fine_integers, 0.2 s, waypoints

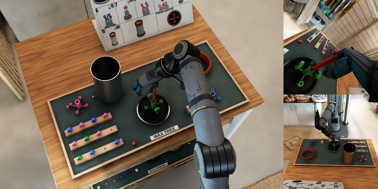R 528 11 118, 7 9 -99, 21 97 10, 22, tips 13 22 105, 20 57 105, 5 56 106. Base. Camera 103 209 968, 43 -19 -88, -41 -91 -1
52849,1074,11846,3251,30638,1422,2241,1303,2159,10459,2021,5685,10507,533,5634,10559,0,0,0

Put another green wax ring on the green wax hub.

52830,1025,11706,3394,30665,1454,2228,1281,2137,10450,2019,5692,10505,531,5627,10562,-34,24,-5
